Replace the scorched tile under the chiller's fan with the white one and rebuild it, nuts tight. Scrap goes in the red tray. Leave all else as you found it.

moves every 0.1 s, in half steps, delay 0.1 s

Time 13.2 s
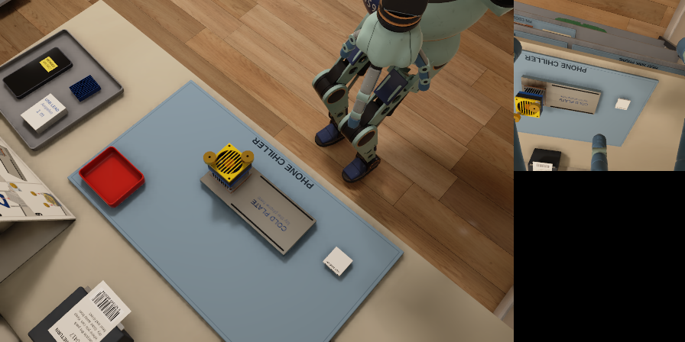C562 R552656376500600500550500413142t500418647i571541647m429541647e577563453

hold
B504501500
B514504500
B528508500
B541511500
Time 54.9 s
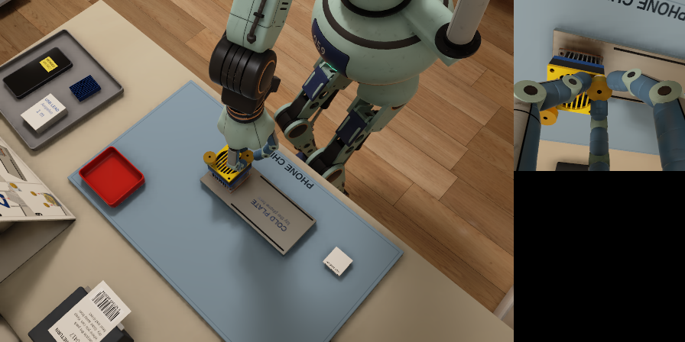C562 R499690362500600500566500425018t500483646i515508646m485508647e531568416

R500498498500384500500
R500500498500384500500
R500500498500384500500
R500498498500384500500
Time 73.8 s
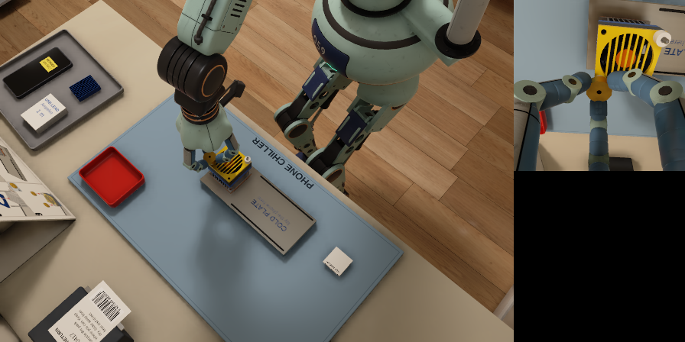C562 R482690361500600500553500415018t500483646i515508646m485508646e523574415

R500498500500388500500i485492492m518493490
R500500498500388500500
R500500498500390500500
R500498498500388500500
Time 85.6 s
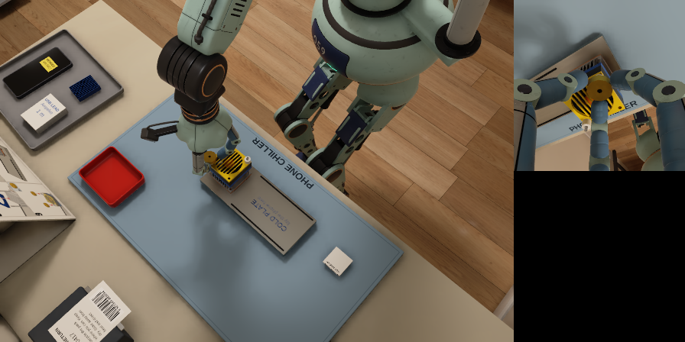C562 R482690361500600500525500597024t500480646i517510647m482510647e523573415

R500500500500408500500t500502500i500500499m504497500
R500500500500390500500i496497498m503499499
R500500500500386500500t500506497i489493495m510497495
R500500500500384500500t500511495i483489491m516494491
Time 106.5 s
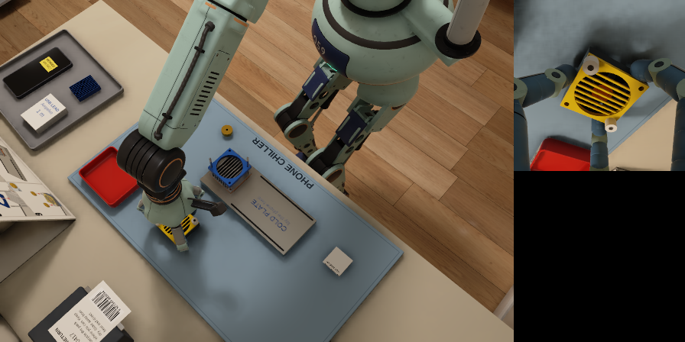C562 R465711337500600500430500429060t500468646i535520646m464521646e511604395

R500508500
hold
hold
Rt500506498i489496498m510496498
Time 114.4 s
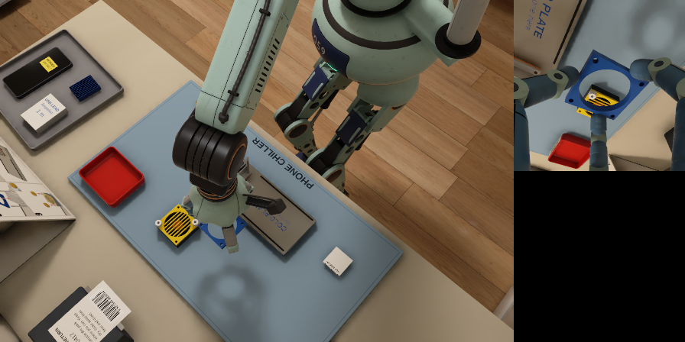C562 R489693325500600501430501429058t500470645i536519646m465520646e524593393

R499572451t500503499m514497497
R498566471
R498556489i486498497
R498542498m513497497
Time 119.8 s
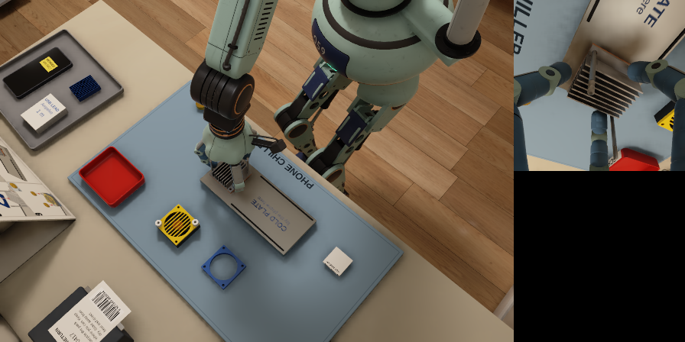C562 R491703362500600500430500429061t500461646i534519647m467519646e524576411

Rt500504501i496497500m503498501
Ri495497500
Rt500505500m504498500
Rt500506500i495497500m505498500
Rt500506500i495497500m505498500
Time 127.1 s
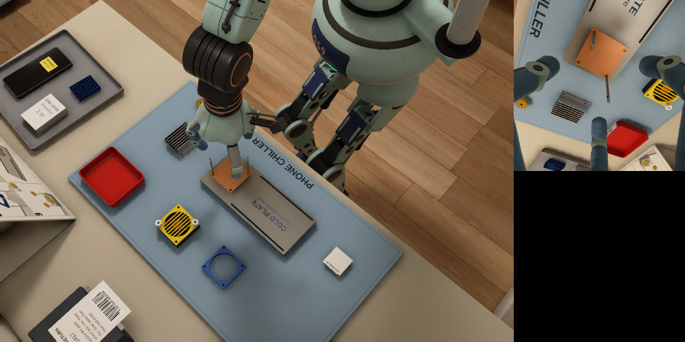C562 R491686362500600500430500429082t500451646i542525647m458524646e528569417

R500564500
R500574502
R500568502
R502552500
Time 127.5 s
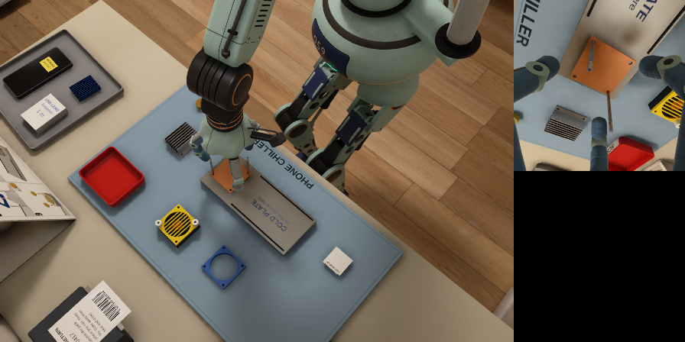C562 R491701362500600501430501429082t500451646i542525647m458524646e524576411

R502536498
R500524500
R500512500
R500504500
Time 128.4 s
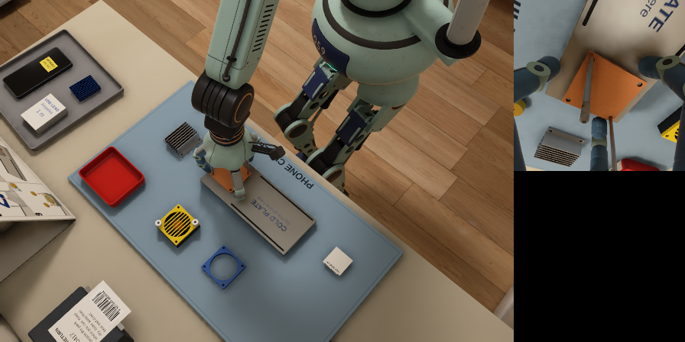C562 R491708362500600500430500429075t500455646i540523647m461523646e522579408

Rt500505500i496498500m504497500
Rt500505500i496498500m504497500
Rt500504500i495498500m504497500
Rt500504500i499500500m500501500
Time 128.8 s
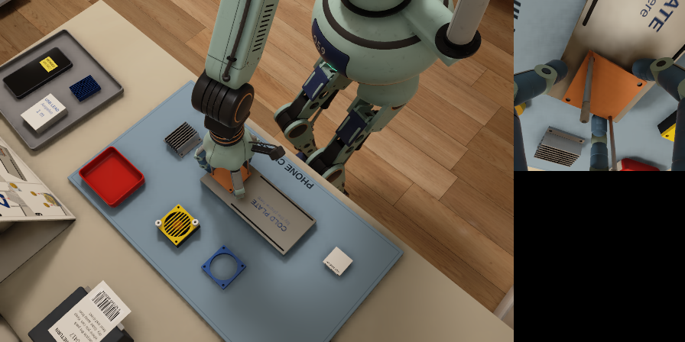C562 R491708362500600500430500429067t500460646i537521647m463521646e522579408

Rt500504500m499501500
Rt500504500
Rt500504500
Rt500504500
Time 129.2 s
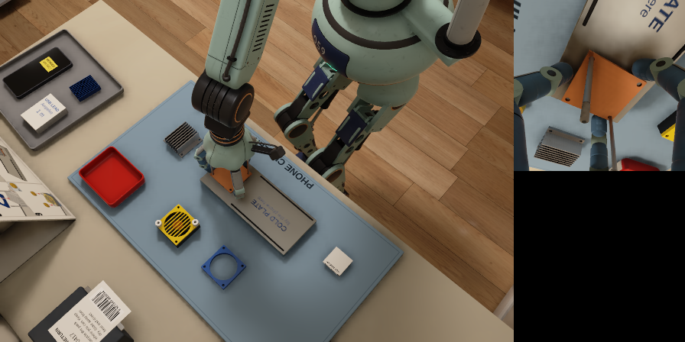C562 R491708362500600500430500429065t500465646i537521647m462521647e522579408

Rt500504500
Rt500501500
Rt500502499i495497499m505498499
Rt500505499i490494498m509495499
Rm509495499
R500498500t500506499
R500486500
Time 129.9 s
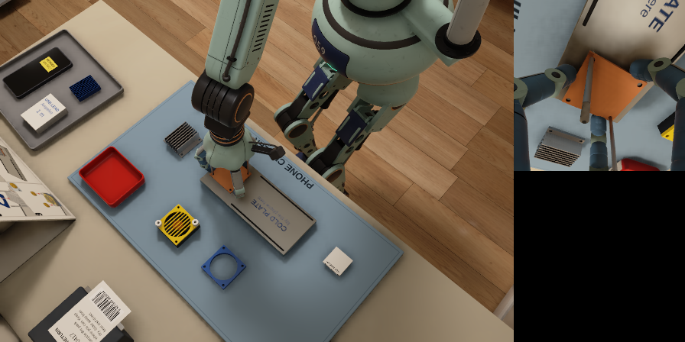C562 R491708362500600500430500429060t500468646i535519647m464520647e522579408

R500474500t500505498i491497498
R500462500
R500452500m508497498
R500448500
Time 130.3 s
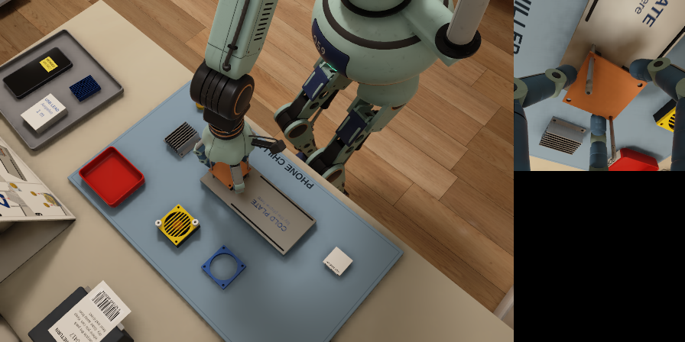C562 R491700362500600500430500428059t500468646i535519646m464520647e524575412

R498450500
R498452500
R498452500
R492456508
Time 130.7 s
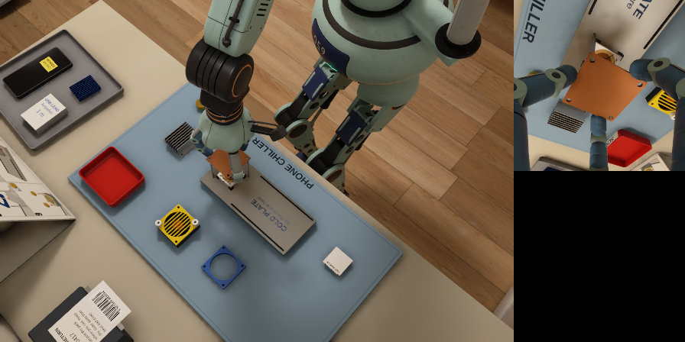C562 R491689362500600500430500429059t500469646i535519646m464520646e528570416

R481462518
R462474539
R444488557
R433500567
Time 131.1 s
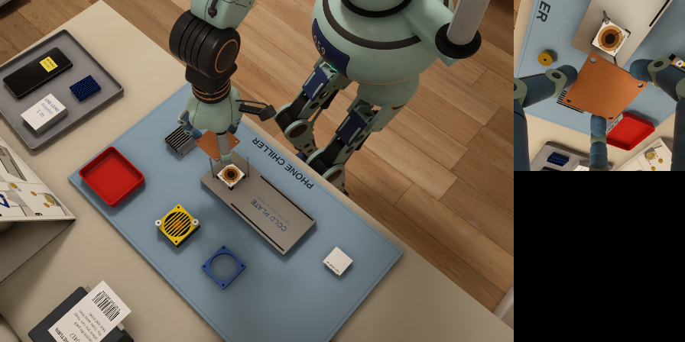C562 R483683370500600500430500428059t500469646i535520646m464520646e527567422

R429508570
R436524565
R447538553500502500500i491497498m509498498
R460538538
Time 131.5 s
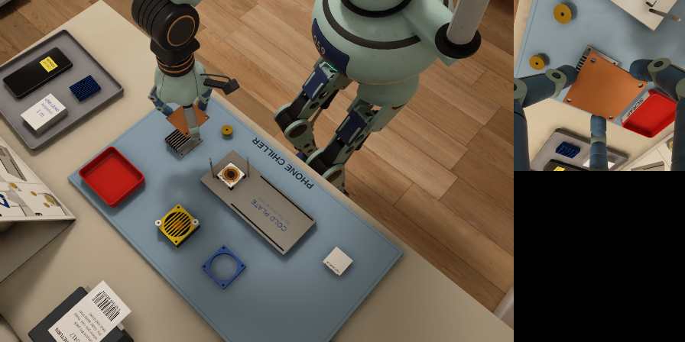C562 R469688384501600499430500429059t500469646i535520646m464520646e520569426

R473530527
R486516515502500502500
hold
hold
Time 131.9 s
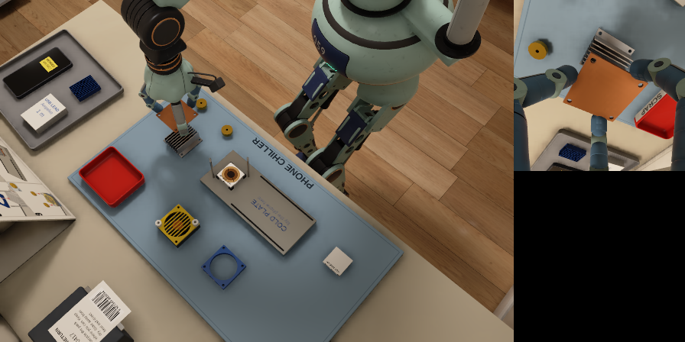C562 R465693388500600500430500429059t500469646i535520646m464520646e516571426

hold
R502518498
R502540498
R500554498
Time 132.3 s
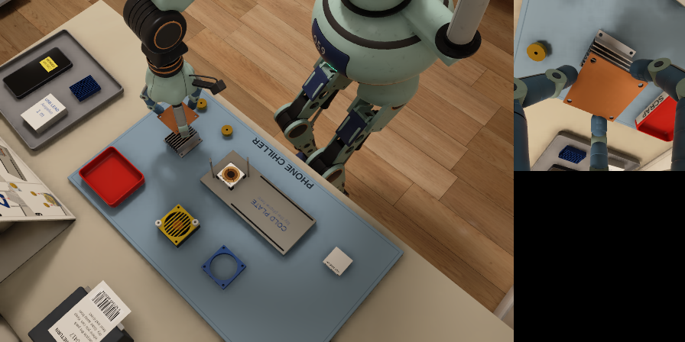C562 R465697388500600500430500429059t500469646i535520646m464520646e515573425

R500558498
R500546498
R500532500
R500520500
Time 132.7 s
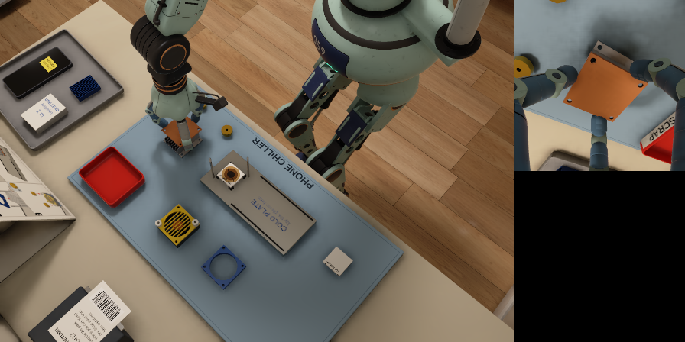C562 R465707387500600500430500429059t500469646i535520646m464520646e510579421

R500512500t500503499i490498498
R500506500
hold
hold
R500502500t500502500i495499500m505499500
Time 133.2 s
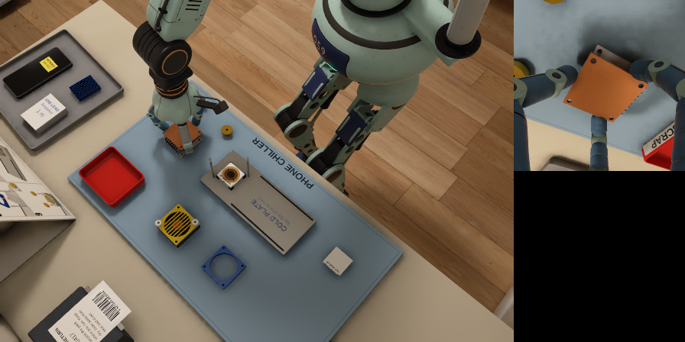C562 R465709387500600500430500429061t500468646i536520647m463521646e510580421

Rt500499500i500499500m501500500
Rt500498500i502501500m498501500
R500500500t500496500i503502500m496502500
Rt500486501i508505500m491505500
Rt500486501
Ri503502500m498502500
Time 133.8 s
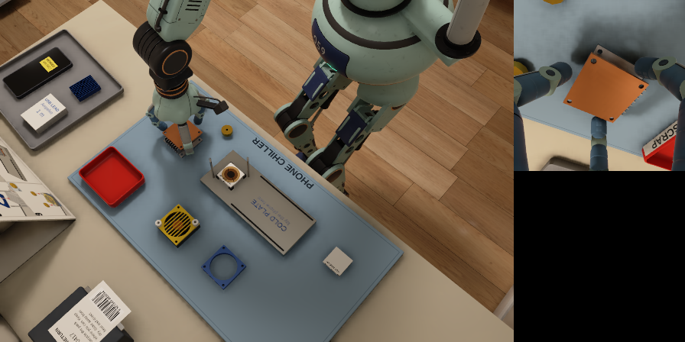C562 R465709387500600500430500429079t500457647i542524647m456525646e510580421

Rm502499500
Rt500498500
hold
Ri499500500
Rm501500500
R500494500
R500484500
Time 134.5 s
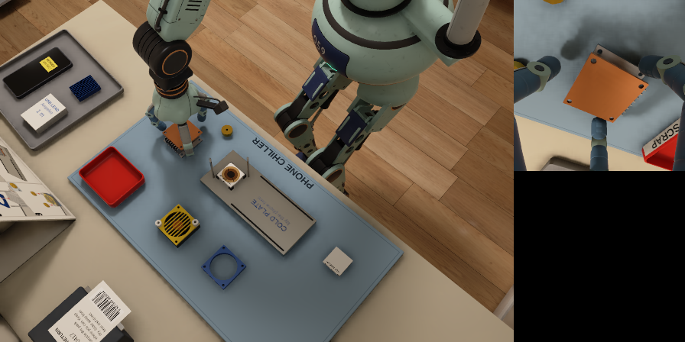C562 R465709387500600500430500429081t500452647i542524647m458524646e510579421

R502472498
R507460495
R513448487
R524434477
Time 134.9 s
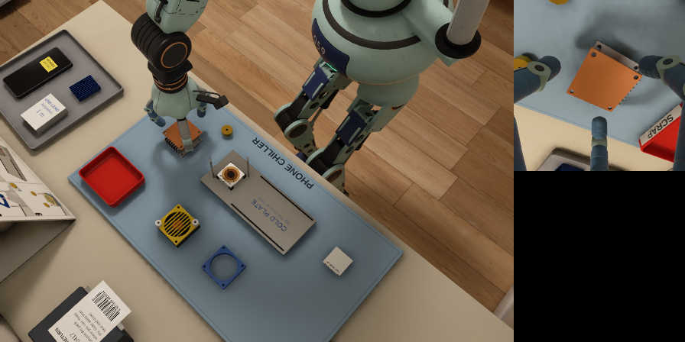C562 R466702387500600500429500429080t500452647i542524647m458524646e514575423

R534430469
R544436461
R554452451
R562476443
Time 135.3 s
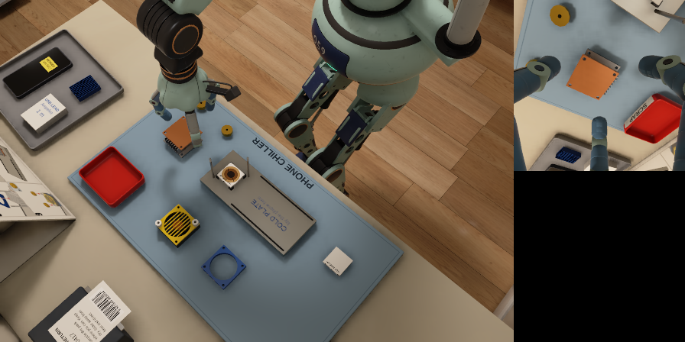C562 R475687379499600500429500429080t500452647i542524647m458524646e524568424

R563492441500498498500
R558498446
R549500456
R536502467
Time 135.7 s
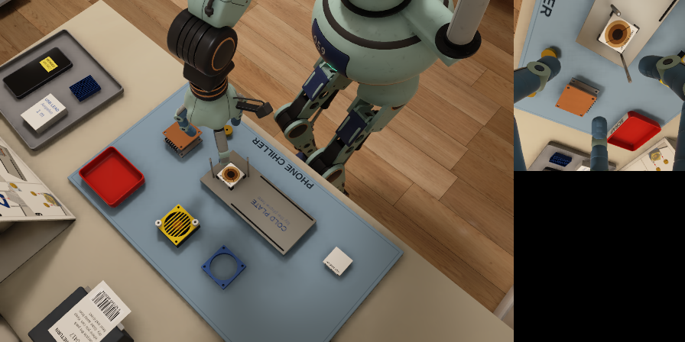C562 R488685367500600501430500429080t500452647i542524647m458524646e528568420

R521500480
R508500492
R502500498
hold
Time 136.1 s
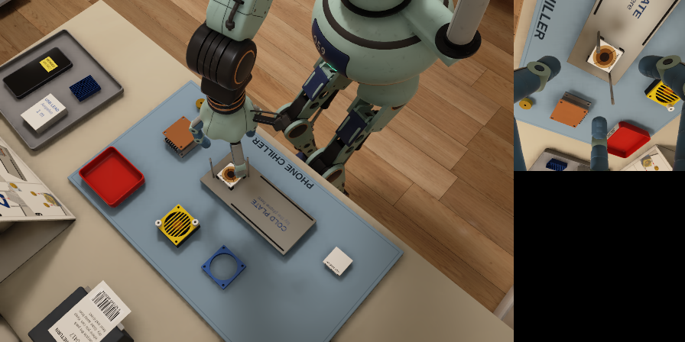C562 R492686363500600500430500429080t500452647i542524647m458524646e529568418

hold
R500516500t500512500i490494500m510494500
R498534502
R498550500t500504500i497498500m503498500
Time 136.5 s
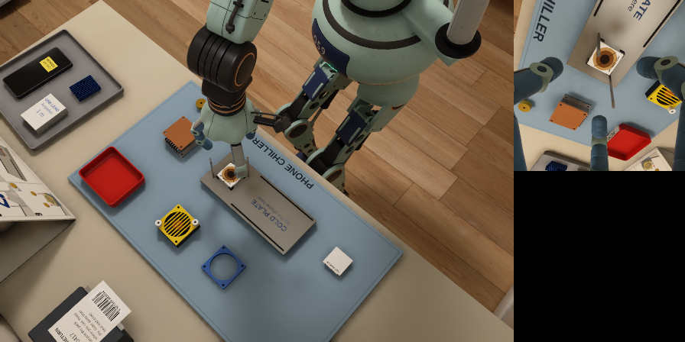C562 R492689363500600500430500429065t500461647i536521647m465520647e528569417

R500560500t500504499i494496499m506496499
R500562500t500503500i497498500m503498500
R500558500t500504499i495497499m504498499
R502546500t500507499i492496498m507496499
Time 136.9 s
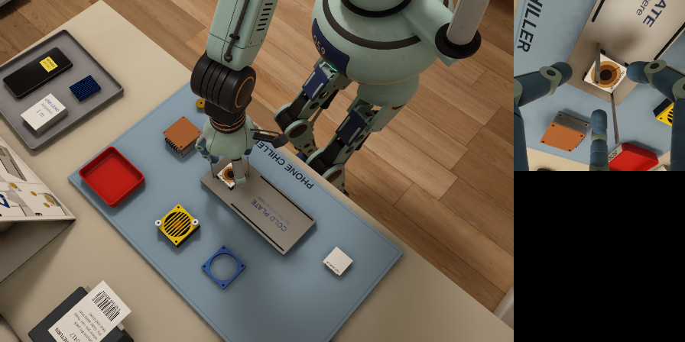C562 R492703363500600501430501428056t500464646i531518647m469518646e524576411

R502532500t500500501i499500500m501500500
R500522500t500499501m499501501
R500518500i503502501
R500510500
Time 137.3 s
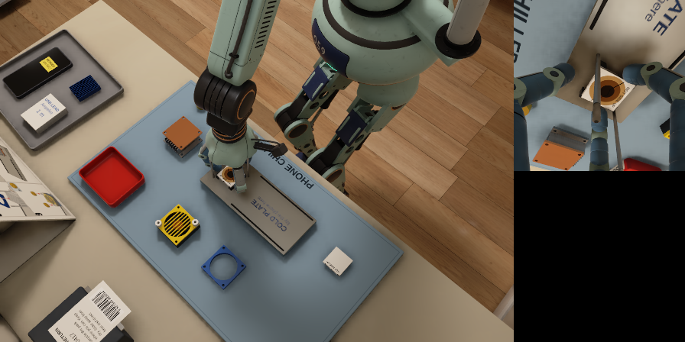C562 R492708363500600500430500429053t500465647i530517646m470518646e522579409

hold
Ri501500500
hold
Rt500506500i496498500m504497500
hold
Rt500506500i496498500m504497500
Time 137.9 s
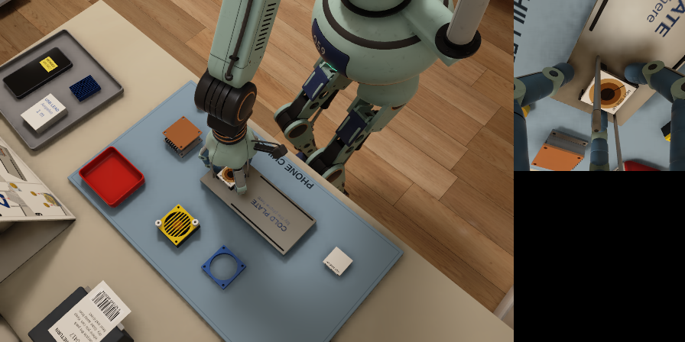C562 R492709363500600500430500429050t500468647i529517646m471517647e522579408

Rt500506500i496498500m504498500
Rt500506500i501500500m501500500
Rt500506500i501500500
Rt500506500
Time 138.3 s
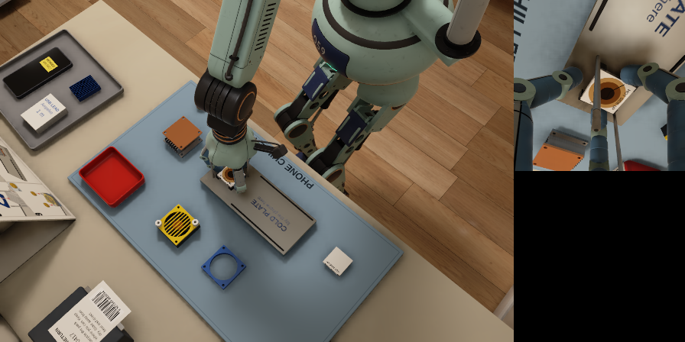C562 R492709363500600500430500429042t500476647i527516647m473515647e522579409

Rt500506500
Rt500506500
Rt500506500
Rt500506500
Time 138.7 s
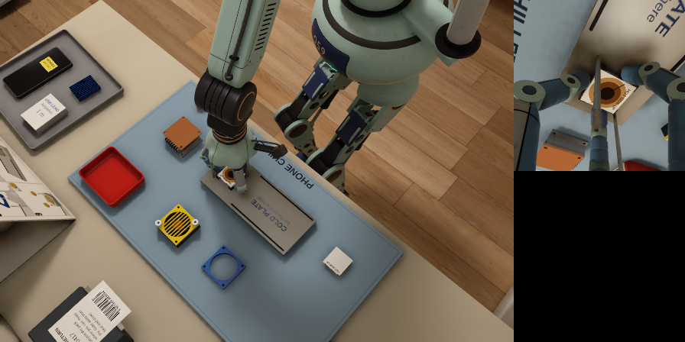C562 R492709363500600500430500429038t500482647i528516647m473515647e522579409

Rt500503499i496498499m505497499
Rt500505497i491495498m510495497
Rt500508495i488493496m513493495
Ri489495496
R500490500
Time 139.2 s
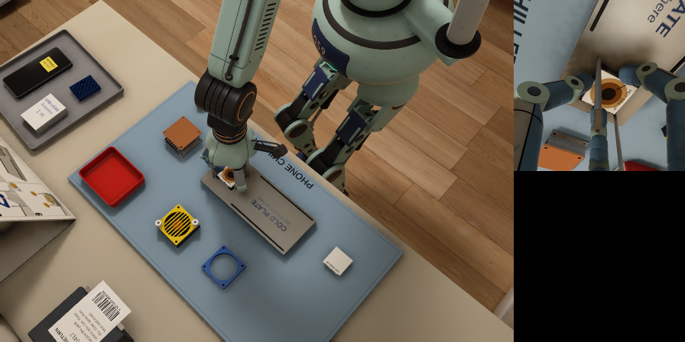C562 R492709363500600500430501429033t500485646i526514646m475514646e522579409

R500478500
R500468500t500506497
R500462500t500499500i492499498m509499498
R500460500
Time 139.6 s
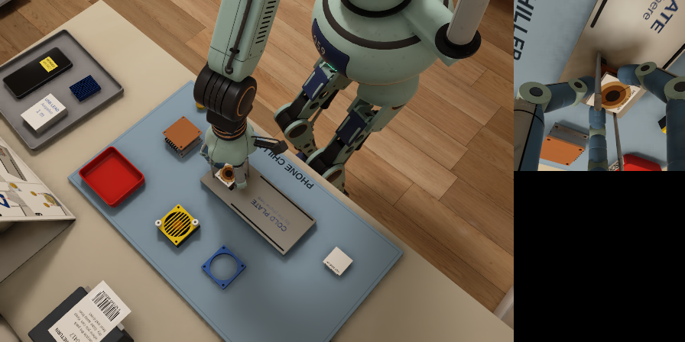C562 R492703363500600500430500428029t500489644i526513646m475512646e524575411

R500458500i491500498
R500460500
R500460500t500502499i493498498m507498498
R500458500t500499500i496499499m504500499
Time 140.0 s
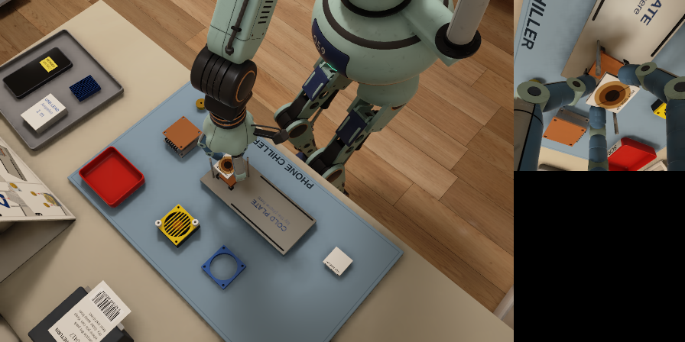C562 R492694363500600500430500429031t500488645i526514646m474512646e527571415

R498460500
R490464500t500500501i495499498m506499498
R475470500t500500501i496500499m505500499
R453478499t500501500i495499499m506499499
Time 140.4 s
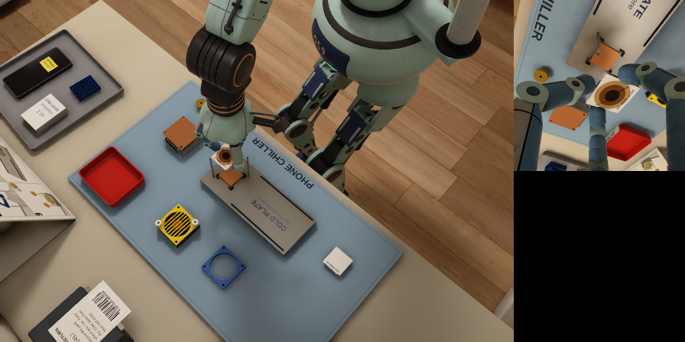C562 R490686363500600500430500428031t500487645i526513646m474512646e528568418

R433486499i496500499m505500499
R416494499
R408500499
R403510500t500499500
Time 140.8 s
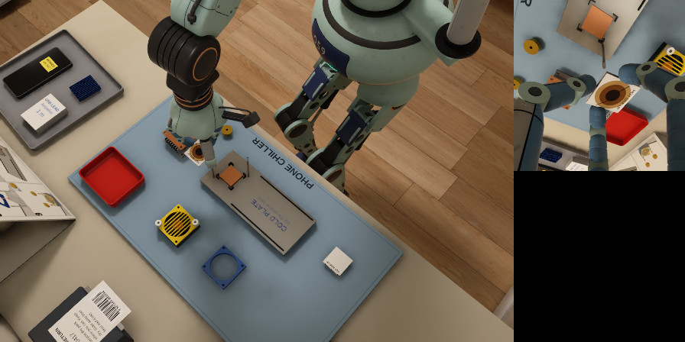C562 R475683363501600500430501429031t500488645i527513646m474513646e521574417

R405520501500500502500i495499499
R408528499t500500499i494499498m506499498
R412532500t500502499i493498498m507498498
R410536500t500503499i492497497m508497497
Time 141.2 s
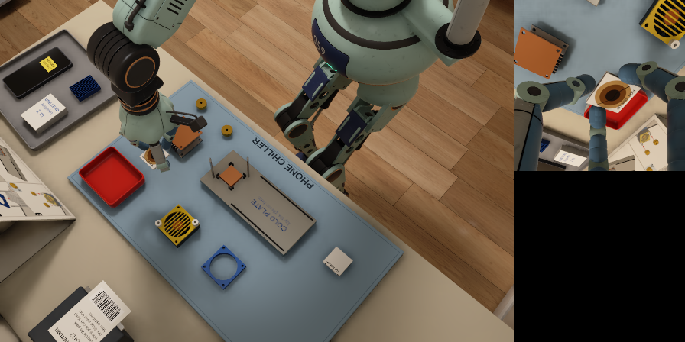C562 R454688363501600500430501428031t500487644i527513646m475513646e509585413

R412536500t500503499i491497497m509497497
R420534500t500503499i489496497m510496497
R430528500m511496497
R445522500
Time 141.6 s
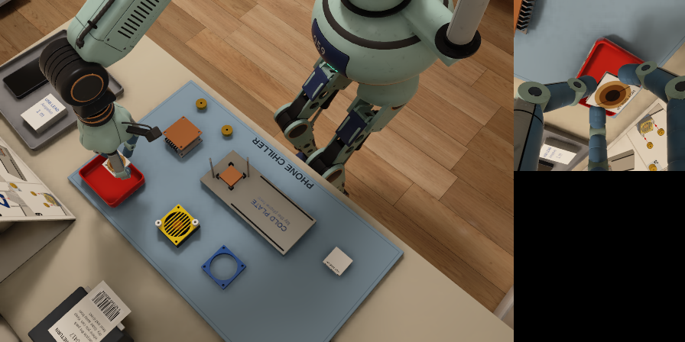C562 R438694363501600500430501428030t500489644i526513646m475512646e500597412

R463516500t500503498m511497496
R480508499t500502499i491498497m509498497
Rt500501500i493499498m507499498
R500500500
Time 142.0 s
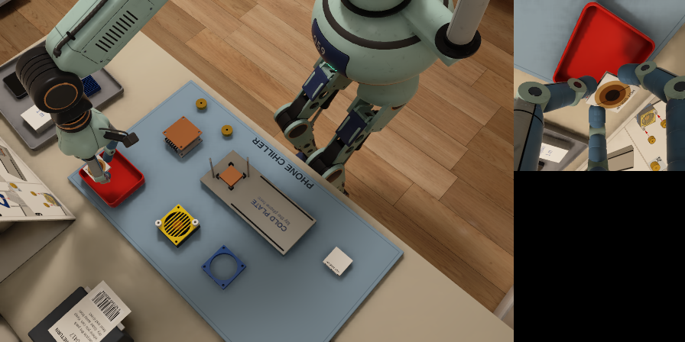C562 R428698363500600500430500428029t500489644i526513646m475512646e495607411

Rm507500498
R500502500
R498514498
R499530496m508499498
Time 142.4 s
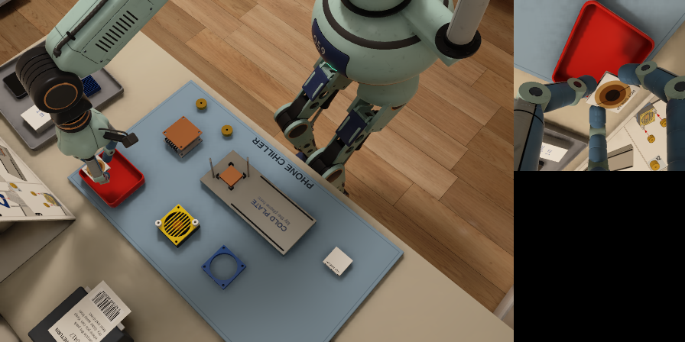C562 R428698363500600500430500428030t500489645i527513646m475513646e495607410

R499540496
R499544496
R500540498i492499498
R500528500
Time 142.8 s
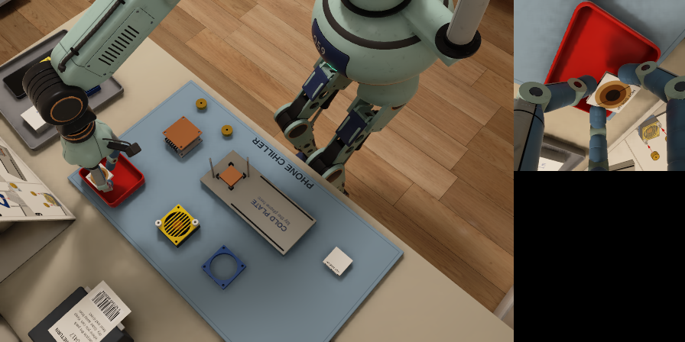C562 R428707362500600500430500428030t500489645i527513646m475513646e493613409

R500520500
R500516500
hold
hold
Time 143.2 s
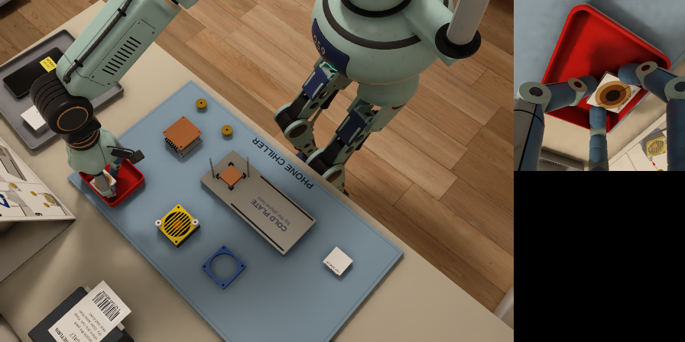C562 R428711362500600500430500428030t500489645i526513646m475513646e493614409

R500500500
Rt500501499
Ri494499498m506498498
Rt500501500i498500500m502499500
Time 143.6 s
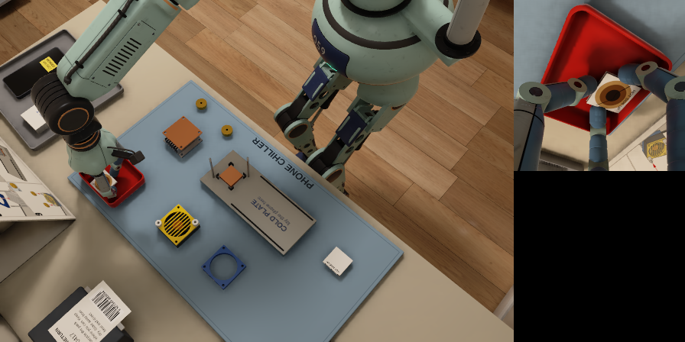C562 R428712362500600500430500428030t500489644i527513646m475513646e493614409

Rt500499500i501501500m499501500
Rt500496500i503502500m497502500
Rt500494500i504502500m496503500
Rt500481502i509506500m491506500
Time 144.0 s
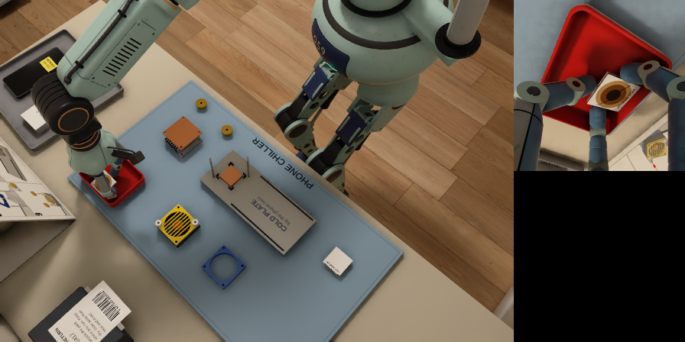C562 R428712362500600500430500428037t500485644i529515646m472514646e493614409

Rt500482502i505504500m495504500
Rt500486501i500502500m500502500
Ri495499500m504499500
Rt500498500m503499500
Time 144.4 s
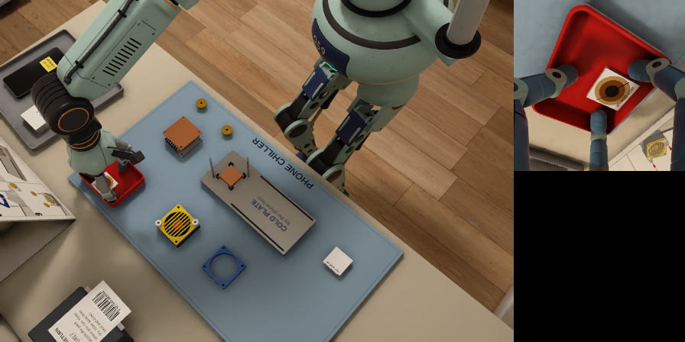C562 R428712362500600500430500428054t500467646i532518646m469518647e493614409

hold
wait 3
R500498500
R500486500
R500474500
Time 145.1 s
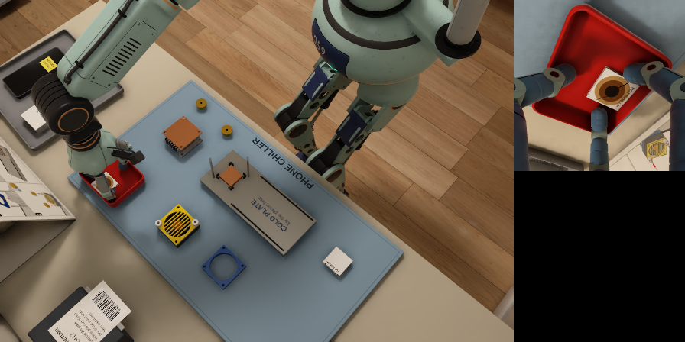C562 R428711362500600500430500428052t500467646i529517646m470517647e493614409

R509460498
R520450492
R547452482
R572458473
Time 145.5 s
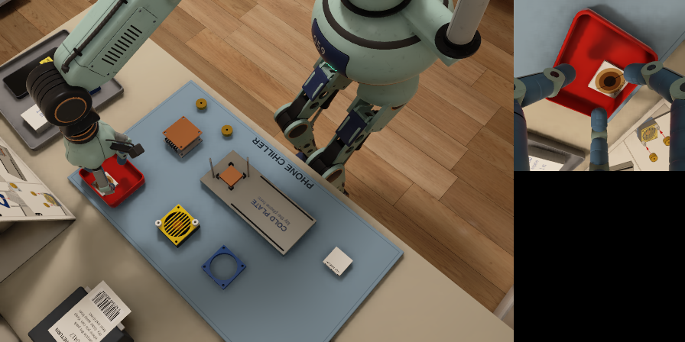C562 R431702361500600500430500429052t500467646i529517646m470517647e497605409

R583462468
R588464465
R590464465
R590466467
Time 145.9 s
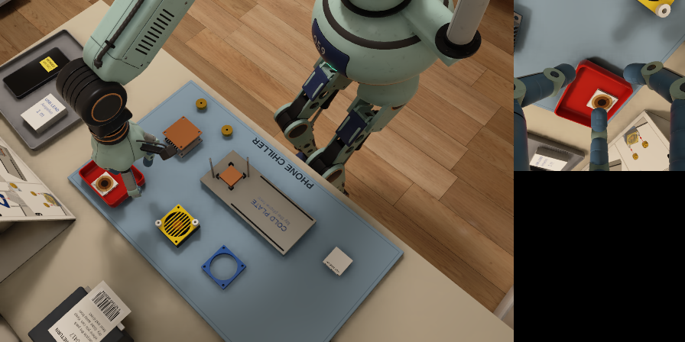C562 R450693354499600500430499428052t500467646i529517646m470517647e508591408

R590466467
R590468465
R592478466
R594488464
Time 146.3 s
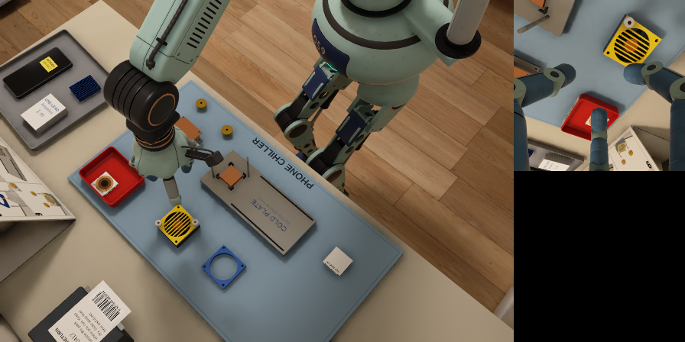C562 R470686346499600500430499428052t500467646i529517646m470517647e519582406

R594496464
R595500462
R594508464
R594516466
